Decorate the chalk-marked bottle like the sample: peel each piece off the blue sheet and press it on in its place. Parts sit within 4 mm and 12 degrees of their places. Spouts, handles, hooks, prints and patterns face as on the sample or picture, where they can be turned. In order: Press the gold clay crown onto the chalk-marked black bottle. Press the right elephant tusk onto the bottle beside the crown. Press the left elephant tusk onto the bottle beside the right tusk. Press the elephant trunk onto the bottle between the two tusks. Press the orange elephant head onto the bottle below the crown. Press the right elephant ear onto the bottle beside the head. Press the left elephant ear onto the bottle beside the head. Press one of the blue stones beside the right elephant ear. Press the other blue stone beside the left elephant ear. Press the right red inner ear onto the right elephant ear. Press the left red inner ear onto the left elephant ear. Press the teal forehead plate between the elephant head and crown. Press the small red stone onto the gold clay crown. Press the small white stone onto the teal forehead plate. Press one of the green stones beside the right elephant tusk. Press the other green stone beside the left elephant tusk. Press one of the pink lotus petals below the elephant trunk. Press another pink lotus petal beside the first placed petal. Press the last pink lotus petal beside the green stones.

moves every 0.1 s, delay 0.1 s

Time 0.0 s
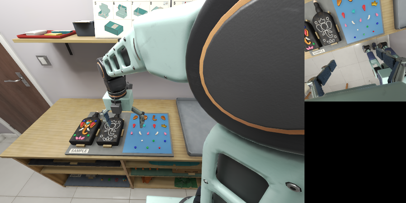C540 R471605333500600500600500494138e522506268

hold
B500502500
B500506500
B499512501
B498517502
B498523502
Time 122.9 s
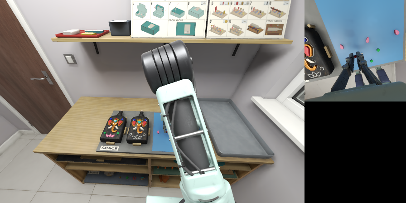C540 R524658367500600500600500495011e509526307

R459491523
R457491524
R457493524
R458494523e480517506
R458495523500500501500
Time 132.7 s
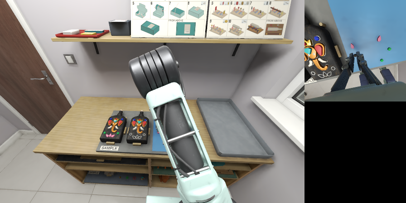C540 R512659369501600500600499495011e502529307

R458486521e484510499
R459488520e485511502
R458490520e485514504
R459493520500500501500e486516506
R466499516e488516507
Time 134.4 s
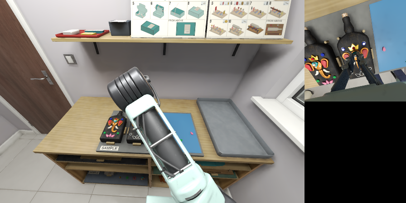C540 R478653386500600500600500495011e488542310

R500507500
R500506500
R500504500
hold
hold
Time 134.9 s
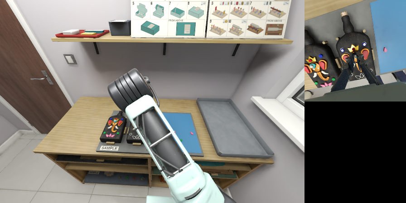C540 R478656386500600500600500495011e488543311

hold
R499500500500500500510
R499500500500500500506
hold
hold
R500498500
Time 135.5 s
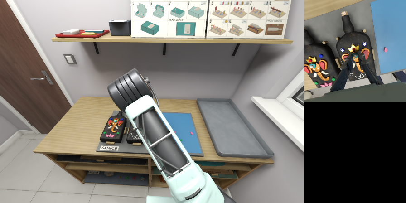C540 R478656386500600500600500495017e487543311

R500494500
R500492500500500500483
hold
hold
hold
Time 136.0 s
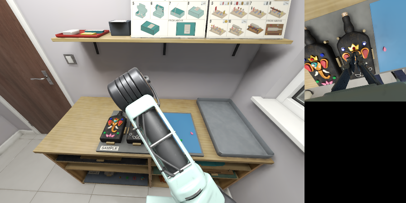C540 R478653386500600500600500495000e488542310

R501503500
R501507500
R500508500
hold
hold
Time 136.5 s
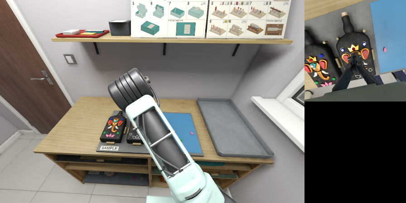C540 R478655387500600500600500495000e488543311

R499491500
R502480498500499500500
R515482491500497500500
R530495482500495500527
R538504477500492500500
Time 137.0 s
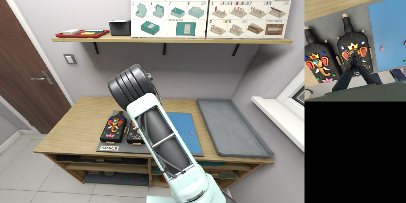C540 R480649385500600500600500497000e490538308

R539507475500489500500e515481491
R539508475500488500500
R539510476499488499500
R539510476499487499500
R540511475500487500500
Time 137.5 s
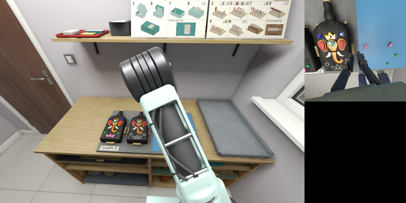C540 R501653372500600500599500516021e500528304

R540511475500487500500
R540511475500487500500
R539512476500487499500
R539513476500487499500
R538514476499487500500
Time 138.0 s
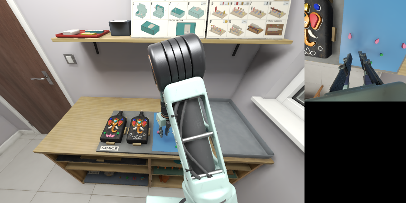C540 R523660358500600501592500540027e513522304

R537515477499488500500e522499506
R530513481500490500500
R521511486500492499500
R512508493500495499500
R506506497500497500500
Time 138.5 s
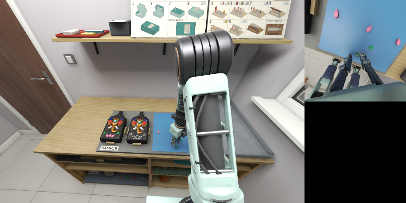C540 R540667347500600500581500558027e525521307

hold
hold
hold
hold
hold
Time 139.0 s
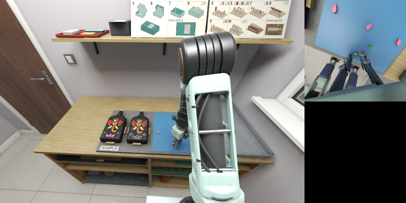C540 R542668346500600500580500560027e527521308

R500505501
R500509501
R500510501
R500509501
R500507500
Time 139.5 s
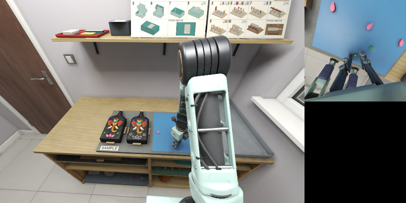C540 R542672346500600500580500560027e527523310

R500505500
hold
hold
R500501500499500500497
R500500500
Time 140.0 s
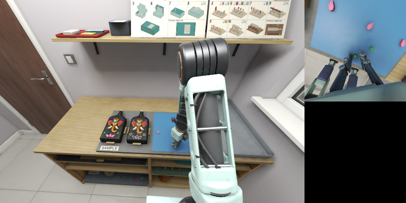C540 R542673347500600500580500560027e527524312

hold
hold
R500500499500500500496
hold
R500499500500500500489
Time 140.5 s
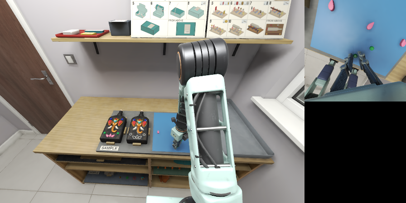C540 R542673346500600500580500560020e527524312

hold
hold
R500500500
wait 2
R500496500
R498491501
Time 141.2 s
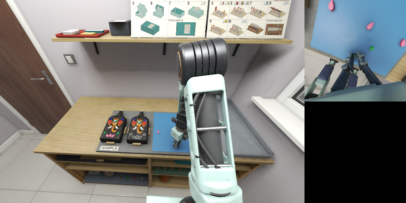C540 R542673346500600500580500560014e527524312

R489487503
R479484506
R467483509
R458482512
R453484513
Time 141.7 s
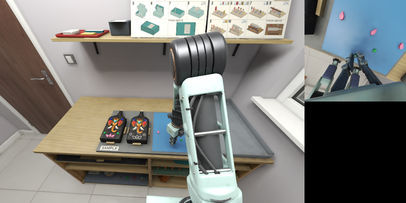C540 R533666349500600500580500560014e521521306

R449484514
R449486514e473502490
R448488514
R451490514
R455492513
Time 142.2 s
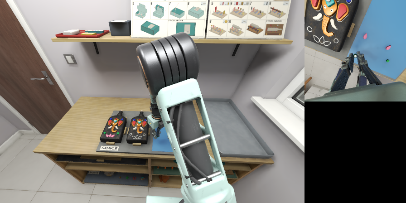C540 R506658357501600500580500560014e506522300

R464496510
R473500507
R484502505
R493503502
hold
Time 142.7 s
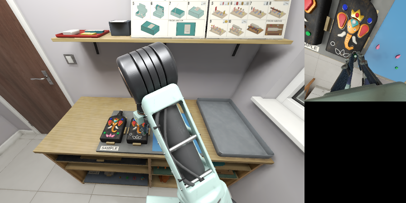C540 R489656362501600500580500560014e499525300

hold
hold
hold
hold
R500502501
R500504501
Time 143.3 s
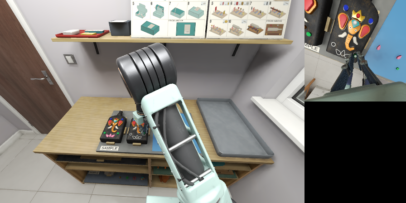C540 R488656362500600500580500560014e498525300

R500507500
R500509499
R501508500
R500505500
R500502500
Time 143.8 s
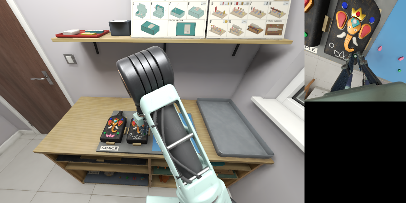C540 R488660362500600500580500560014e498527302

hold
hold
R500500500500499500510
R500500500500499500505
hold
hold
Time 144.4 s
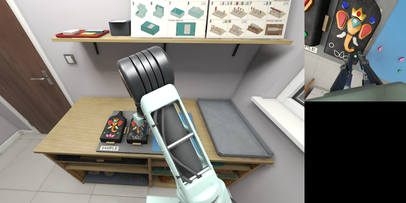C540 R488660362500600500579500561019e498527302

R500498500
R500493500
R500491500500501500481
hold
hold
